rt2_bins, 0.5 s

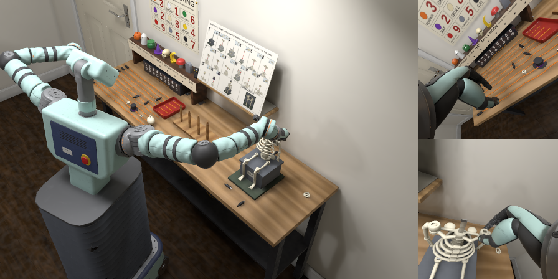R 440 -648 241, 26 23 -94, 73 -69 3, 5, tips 12 27 105, 13 51 105, 6 38 55. L 488 374 191, 0 0 -100, -98 18 0, 12, tips 12 -22 105, 13 -57 105, 6 -36 63. Base. Camera -793 -1002 1409, 64 35 -68, 49 -87 1

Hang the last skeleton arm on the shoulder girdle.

0 129 128 124 128 128 127 255 128 128 128 128 128 128 128 128 128 128 128 128 128 128 128 219 128 128 128 128 128 128 128 128 128 128 128 128
